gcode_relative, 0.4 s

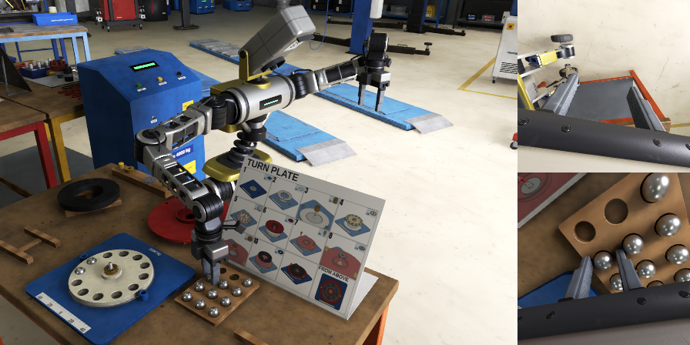R 393 -553 25, 0 0 -100, 98 -21 0, 34. L 390 200 317, 0 0 -100, 97 -25 0, 70. Base. Camera 1100 -1151 793, -60 66 -45, 74 68 1

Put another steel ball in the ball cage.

T1 G91 G1 X-0.1 Y0.0 Z-0.4 A0.0 B0.0 C0.0 S19.4
